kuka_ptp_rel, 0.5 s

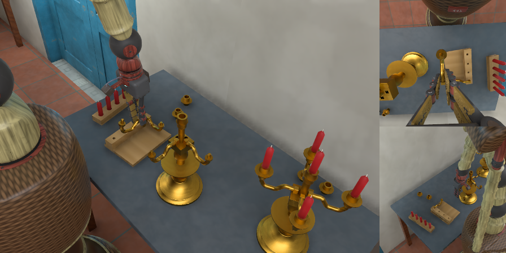R joints 8 9 23 133 8 10 -20, 396 -43 952, 10 1 -99, -7 100 0, 11. Torso joints 297. Base. Camera -22 -741 1700, 48 53 -70, 77 -64 4

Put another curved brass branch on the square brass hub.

PTP_REL {A1 1.84, A2 -4.66, A3 1.21, A4 -2.40, A5 -21.84, A6 4.34, A7 54.80}
GRIP(0.2)
